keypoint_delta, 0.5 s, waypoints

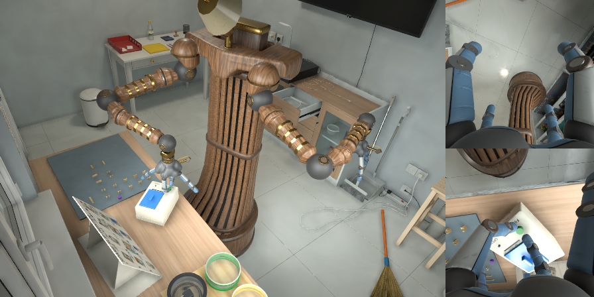R -207 1165 1147, -1 100 0, -25 0 -97, 23, tips 0 -21 179, 146 0 158, 0 21 179, -145 0 158. L 749 1068 1276, 0 100 0, 23 0 -97, 195, tips 0 110 179, 110 0 179, 0 -110 179, -110 0 179. Base. Camera 1279, 4 62 79, 100 -6 0

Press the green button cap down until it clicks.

R499493501499501484506500512t500508500i500500499m500492500r499500499 L499499500499500500502501501 B500500500
